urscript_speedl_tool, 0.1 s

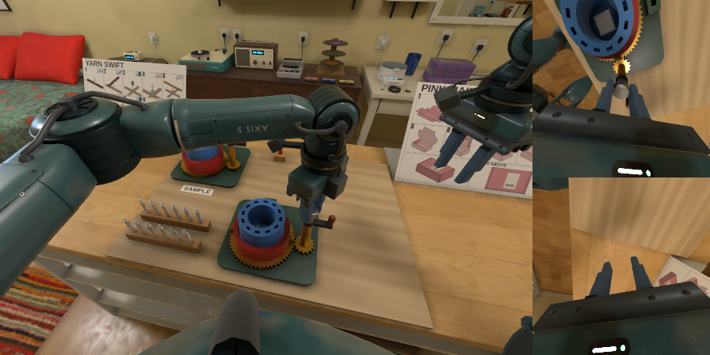R 338 263 307, 1 100 -1, -27 1 96, 34. L 90 353 281, 0 100 -2, 71 1 71, 26. Base. Head -6 43. Camera 507, 0 68 73, 100 0 0

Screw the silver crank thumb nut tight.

speedl(in_tool([0.000, 0.000, 0.000, 0.00, 0.00, 0.00]), a=5) # right
rq_move(176) # right
speedl(in_tool([0.000, 0.000, 0.000, 0.04, 0.00, 2.16]), a=5) # left
rq_move(255) # left
set_base([0.000, 0.000, 0.00])
set_head([0.00, 0.00])
